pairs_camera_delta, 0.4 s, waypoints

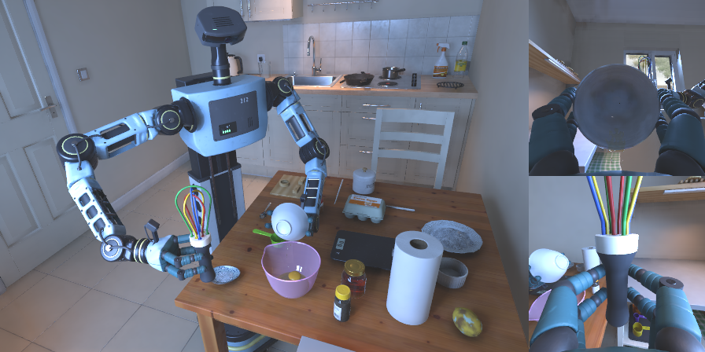R -141 187 772, 97 4 -23, -22 46 -86, 21, tips 19 -19 130, 19 19 130, -19 19 130, -19 -18 130. L 70 132 939, -36 -13 -92, -92 -13 37, 104, tips 18 60 131, 19 -60 132, -19 -61 132, -19 60 131. Base. Camera 788, -7 -89 -45

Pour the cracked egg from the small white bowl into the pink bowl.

R: position x=+0 y=+0 z=+0 grip=-15 thumb thumb_x=+0 thumb_y=+28 thumb_z=-14 index index_x=+1 index_y=-44 index_z=-32 middle middle_x=+1 middle_y=-44 middle_z=-31 ring ring_x=+1 ring_y=+43 ring_z=-32 | L: position x=+0 y=+0 z=+0 rotation rx=-0.1 ry=+0.0 rz=+0.0 grip=-15 thumb thumb_x=+0 thumb_y=-11 thumb_z=+3 index index_x=+1 index_y=+18 index_z=+3 middle middle_x=+1 middle_y=+17 middle_z=+3 ring ring_x=+1 ring_y=-17 ring_z=+3 | base forward=+0 left=+0 turn_left=+0.0
